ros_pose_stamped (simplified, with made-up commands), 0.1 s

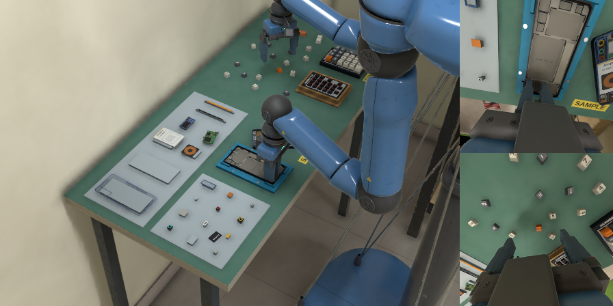R 588 -236 968, 0 0 -100, -50 -87 0, 94. L 334 175 922, 0 1 -100, 8 -100 -1, 17. Base. Camera -252 1144 2128, 42 -57 -71, -80 -60 0
right_pose: {position: {x: 0.5875, y: -0.2357, z: 0.9676}, orientation: {x: -0.966, y: 0.259, z: 0.001, w: 0.001}}
right_gripper: {position: 0.0940}
left_pose: {position: {x: 0.3343, y: 0.1745, z: 0.9220}, orientation: {x: -0.999, y: -0.039, z: -0.002, w: 0.006}}
left_gripper: {position: 0.0171}
base: {forward: 0.0000, left: 0.0000, turn_left: 0.000}

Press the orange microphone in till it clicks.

right_pose: {position: {x: 0.5895, y: -0.2349, z: 0.9667}, orientation: {x: -0.966, y: 0.259, z: 0.002, w: 0.000}}
left_pose: {position: {x: 0.3339, y: 0.1754, z: 0.9098}, orientation: {x: -0.999, y: -0.039, z: 0.002, w: 0.001}}
left_gripper: {position: 0.0161}
base: {forward: 0.0003, left: 0.0001, turn_left: 0.000}
